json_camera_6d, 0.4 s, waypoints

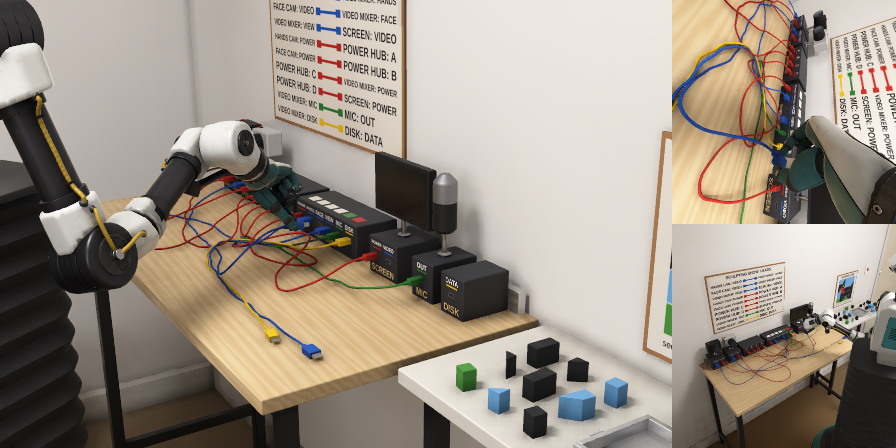R -80 -4 1609, 58 77 26, -3 -30 95, 7, tips 15 32 124, 15 62 125, 6 45 63, -10 42 56, -22 41 51. Base. Camera 600, -3 -95 -31
{"arm": {"position": [-0.080, -0.004, 1.609], "rotation": [-0.815, 0.560, 0.148, -0.033, -0.301, 0.953], "gripper": 0.007, "thumb": [0.015, 0.032, 0.124], "index": [0.015, 0.062, 0.125], "middle": [0.006, 0.045, 0.063], "ring": [-0.010, 0.042, 0.056], "little": [-0.022, 0.041, 0.051]}, "base": [0.000, 0.000, 0.000]}

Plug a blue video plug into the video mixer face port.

{"arm": {"position": [-0.078, -0.021, 1.755], "rotation": [-0.714, 0.666, -0.214, -0.491, -0.259, 0.832], "gripper": 0.000, "thumb": [0.016, 0.043, 0.120], "index": [0.017, 0.050, 0.121], "middle": [0.006, 0.045, 0.063], "ring": [-0.010, 0.043, 0.056], "little": [-0.021, 0.041, 0.051]}, "base": [0.000, 0.000, 0.000]}
